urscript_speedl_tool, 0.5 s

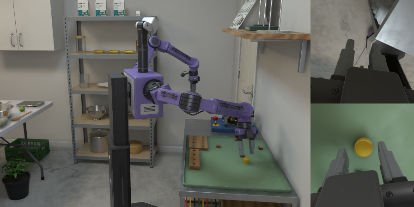R 465 646 1487, 6 97 -25, -97 0 -24, 50. L 283 511 2314, 0 100 0, 15 0 -99, 27. Base. Camera 705, 0 25 97, 100 0 0

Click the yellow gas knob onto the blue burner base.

speedl(in_tool([0.005, 0.002, 0.002, 0.01, -0.01, 0.01]), a=5) # right
rq_move(121) # right
speedl(in_tool([0.000, 0.000, 0.000, 0.00, 0.00, 0.00]), a=5) # left
rq_move(182) # left
set_base([0.000, 0.000, 0.000])
